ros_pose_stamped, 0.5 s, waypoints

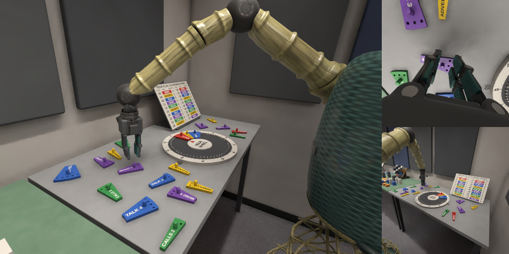R 831 103 55, 0 1 -100, -55 -84 -1, 28. Camera 353 644 417, 36 -87 -33, -92 -40 5
pose: {position: {x: 0.8307, y: 0.1030, z: 0.0550}, orientation: {x: -0.958, y: 0.287, z: 0.002, w: 0.004}}
gripper: {position: 0.0280}

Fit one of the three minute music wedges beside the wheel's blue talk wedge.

pose: {position: {x: 0.8221, y: 0.1100, z: 0.0303}, orientation: {x: -0.959, y: 0.283, z: 0.004, w: 0.000}}
